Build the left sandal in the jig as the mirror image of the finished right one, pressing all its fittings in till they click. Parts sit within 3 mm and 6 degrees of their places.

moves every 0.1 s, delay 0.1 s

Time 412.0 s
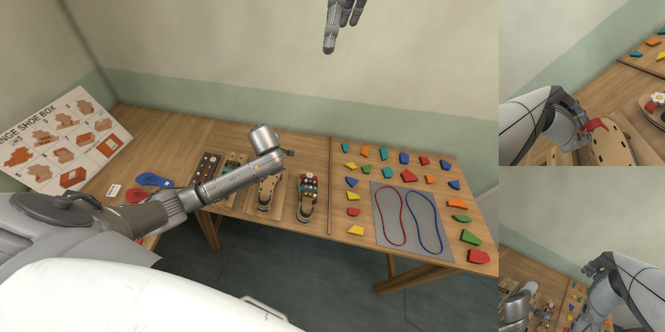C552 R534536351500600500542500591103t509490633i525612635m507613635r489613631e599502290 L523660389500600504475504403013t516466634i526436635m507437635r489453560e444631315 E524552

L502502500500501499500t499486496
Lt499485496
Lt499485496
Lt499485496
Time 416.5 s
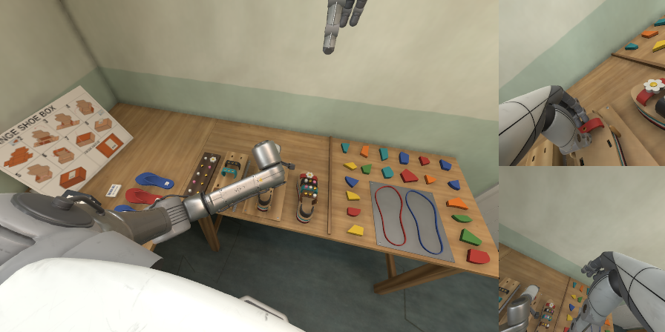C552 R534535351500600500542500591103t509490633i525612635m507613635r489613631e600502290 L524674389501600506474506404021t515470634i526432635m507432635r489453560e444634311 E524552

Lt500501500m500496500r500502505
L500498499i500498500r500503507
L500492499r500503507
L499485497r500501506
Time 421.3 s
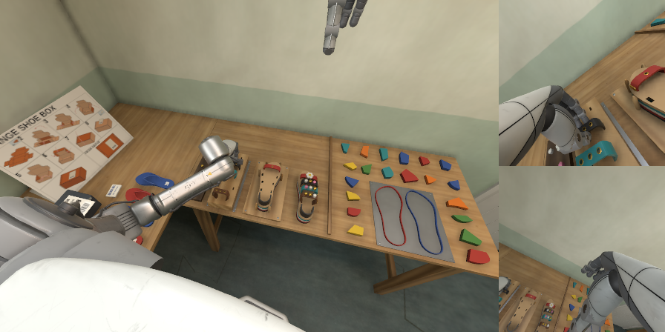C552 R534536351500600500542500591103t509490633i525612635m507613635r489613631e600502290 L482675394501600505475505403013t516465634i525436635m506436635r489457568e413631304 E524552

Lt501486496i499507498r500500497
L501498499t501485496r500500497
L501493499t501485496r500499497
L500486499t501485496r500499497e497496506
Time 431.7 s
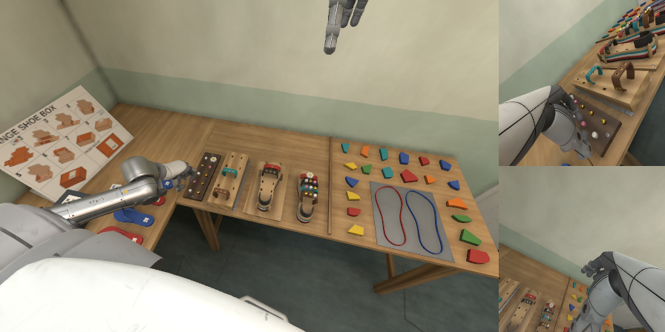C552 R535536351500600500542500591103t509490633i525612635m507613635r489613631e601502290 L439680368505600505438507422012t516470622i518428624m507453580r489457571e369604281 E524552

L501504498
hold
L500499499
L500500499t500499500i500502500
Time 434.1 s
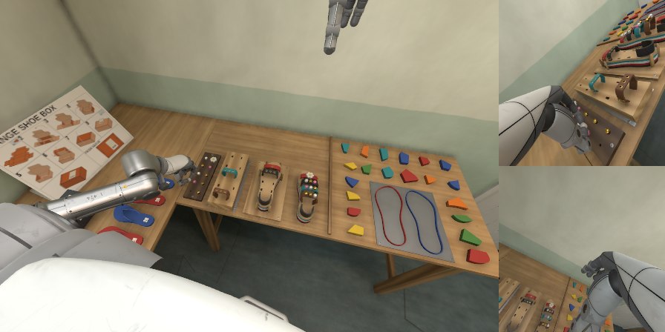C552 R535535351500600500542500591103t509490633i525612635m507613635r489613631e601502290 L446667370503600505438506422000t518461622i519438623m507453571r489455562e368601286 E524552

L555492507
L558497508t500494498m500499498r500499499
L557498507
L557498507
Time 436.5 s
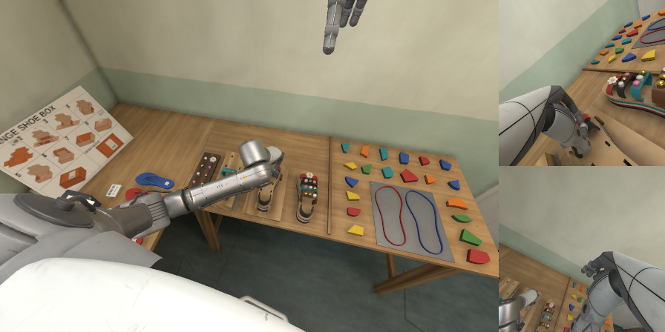C552 R534536351500600500542500591103t509490633i525612635m507613635r489613631e600502290 L524672379504600504438506422000t518461622i519438623m507451568r489453560e431631313 E524552

L500499499t500493497
Lt500493497
Lt500495499i501505498
L500499499501501500500t500498500i500502500
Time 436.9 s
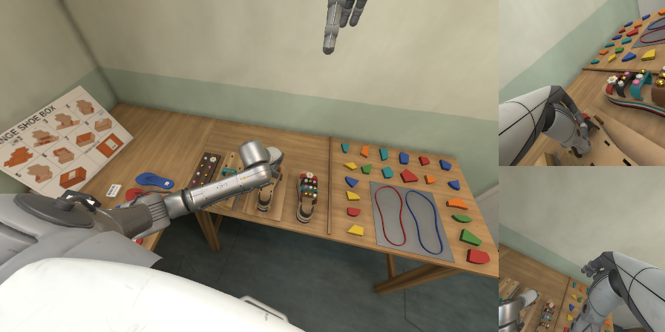C552 R534535351500600500542500591103t509490633i525612635m507613635r489613631e600502290 L524672379504600504438506422000t518461622i519438624m507451568r489453560e431631312 E524552

Lt500501500i500499500
L500499499500501500500
Lt500501499i500499499
L500499499500501500500t500501500
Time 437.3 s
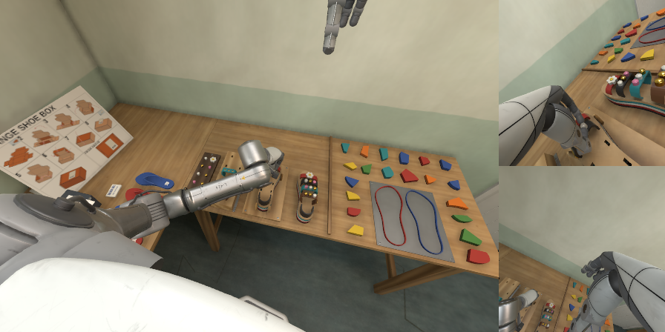C552 R534535351500600500542500591103t509490633i525612635m507613635r489613631e600502290 L524672379504600505437506423002t518463622i519436624m507451568r489453560e430631313 E524552

Lt500503500i500497500
L500499499500501500500t499507500i499493500m500501503r500501503
L501497498500501500500t499508500i499492500m500501506r500503506
L501488498m500500506r500503508
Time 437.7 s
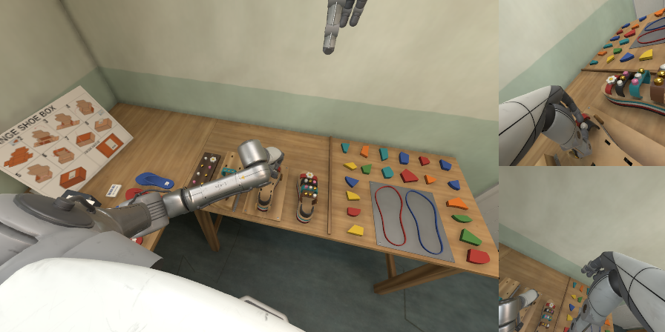C552 R534535351500600500542500591103t509490633i525612635m507613635r489613631e600502290 L524672379504600505436506424011t517468622i518430624m507452571r489454563e430631313 E524552

L497479498m500500507r500502507
L482479496m500500506r500501505e482492505
L465484493m500501505r500500503
L453491490r500500502
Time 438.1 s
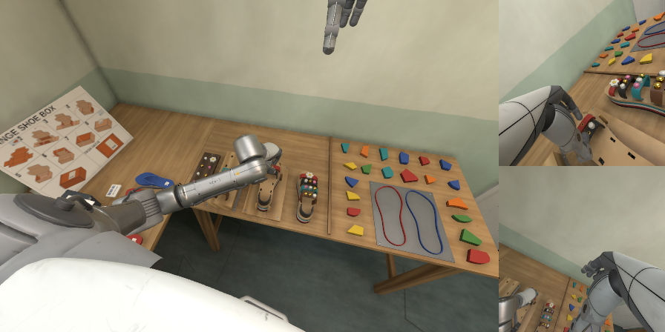C552 R534536351500600500542500591103t509490633i525612635m507613635r489613631e599502290 L517664378504600505436506424015t516471622i518427624m507453579r489457570e421628314 E524552

L448496489500499500500
L447499489
L447499489
L447500489
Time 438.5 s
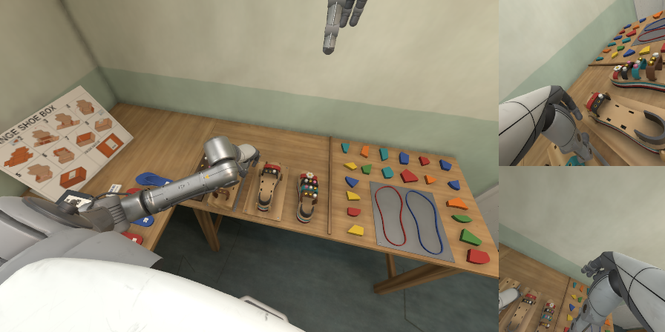C552 R534535351500600500542500591103t509490633i525612635m507613635r489613631e600502290 L495663374505600505436507423015t516471622i518427624m507453580r489457571e402625305 E524552

L447500489
L447500489500499500500
L447499489
L447499489
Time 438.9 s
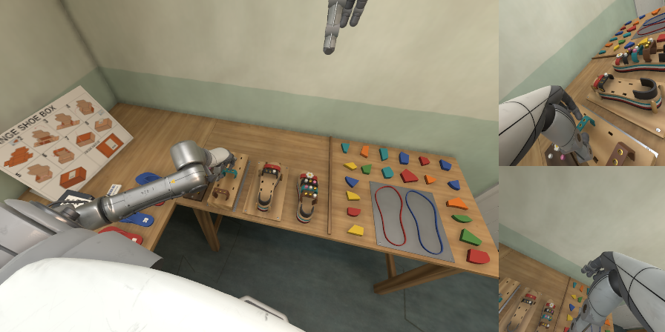C552 R534536351500600500542500591103t509490633i525612635m507613635r489613631e600502290 L472664370505600505437507423015t516471622i518427624m507453580r489457571e384616295 E524552

L448500489
L451507489500499501500
L456516490
L470528494
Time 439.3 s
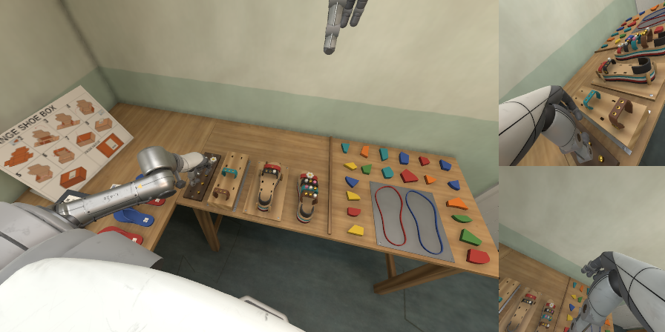C552 R535536351500600500542500591103t509490633i525612635m507613635r489613631e601502290 L452667367504600505438507422015t516471622i518427624m507453580r489457571e371605284 E524552

L484537497
L495535498
L500527498
L501514498
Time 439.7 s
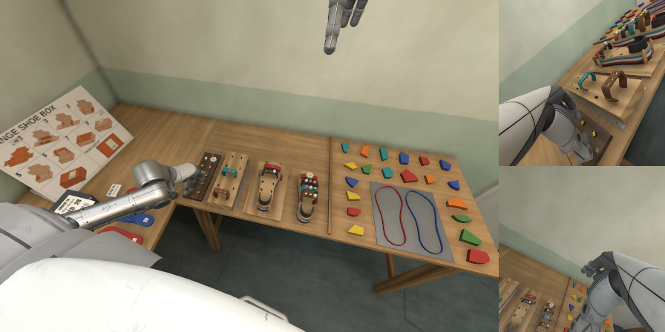C552 R535536351500600500542500591103t509490633i525612635m507613635r489613631e601502290 L447681366504600505438506422015t516471622i518427624m507453580r489457571e373610280 E524552

hold
hold
L500499499
L500501499t500499500i500502500
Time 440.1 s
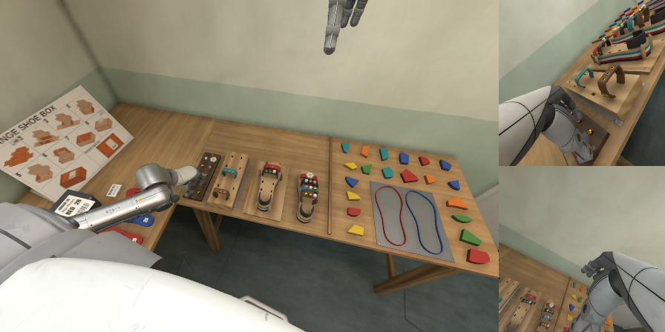C552 R535536351500600500542500591103t509490633i525612635m507613635r489613631e601502290 L447682366504600505438507422015t516471622i518427624m507453580r489457571e373611280 E524552

L500508499t501496500i501505500
L501515499
L501517499500499500500t501496500i501505500
L500515499t500496500i500505500
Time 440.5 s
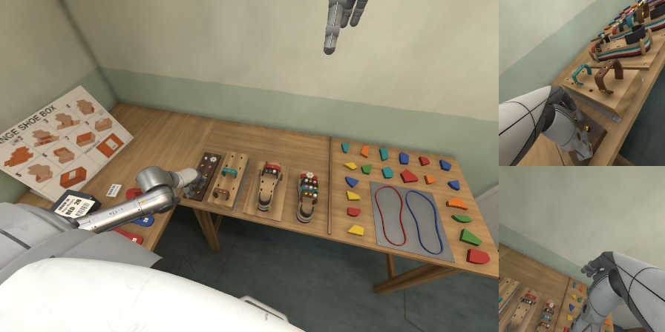C552 R535536351500600500542500591103t509490633i525612635m507613635r489613631e601502290 L447688366504600505438506422008t517468622i519432624m507453580r489457571e376614279 E524552

L500508499i500505500
Lt500496500i500505500
Li500504501
Lt500497501i500504501
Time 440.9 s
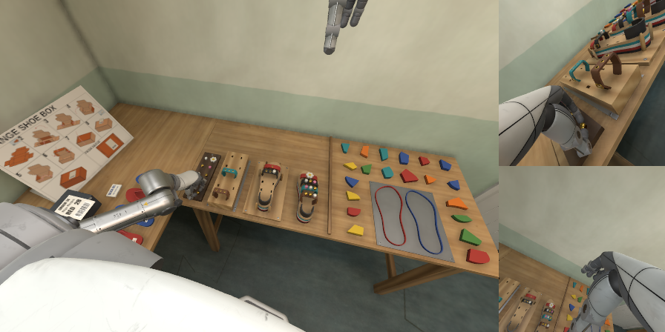C552 R535536351500600500542500591103t509490633i525612635m507613635r489613631e601502290 L447690366504600505438507422002t517463622i519437624m507453580r489457571e376615279 E524552

Lt501496501i500499500
Lt500499500i500502499
L500501498t500496498i501505497m500500498r500500498
L500497499t500495498i501509496m500500496r500500497
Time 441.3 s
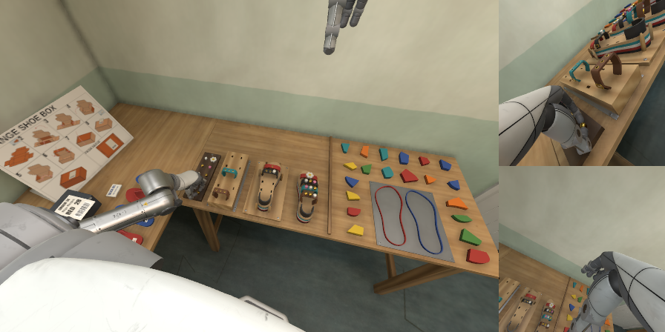C552 R535536351500600500542500591103t509490633i525612635m507613635r489613631e601502290 L447690366504600505438507422001t518462622i519437623m507453579r489457571e376615279 E524552

L500492499t500495498r500500497
L501484499t500494498i501507497m500500497r500500497
L501478498t500493498m500500497r500500497
L500468498t500493498i501506498m500500497r500500497
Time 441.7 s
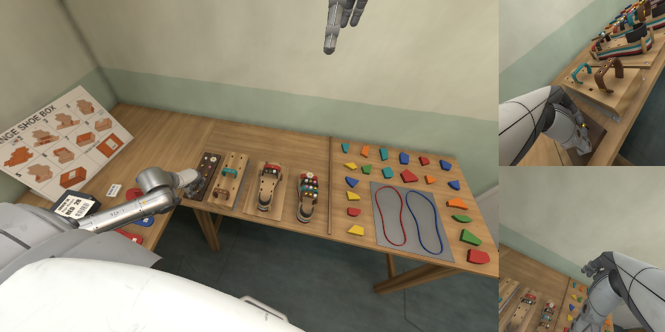C552 R535536351500600500542500591103t509490633i525612635m507613635r489613631e601502290 L447684366504600505438507422000t518462622i519439623m507453575r489457567e374612279 E524552

L502459499t500493498m500500497r500499497
L510456501t500493498m500500497r500499497
L521460503
L535472507t500493498m500500497r500499497
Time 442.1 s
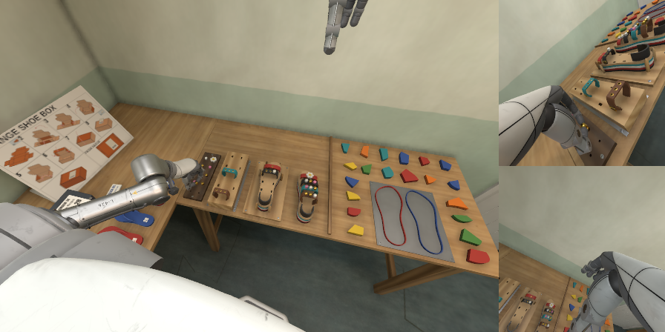C552 R535535351500600500542500591103t509490633i525612635m507613635r489613631e601502290 L451668367504600505438507421000t518462622i519439623m507453571r489456563e371606284 E524552

L546485509
L551495510e533524530
L552498510500501500500t500493497m500499498r500499499
L552498510
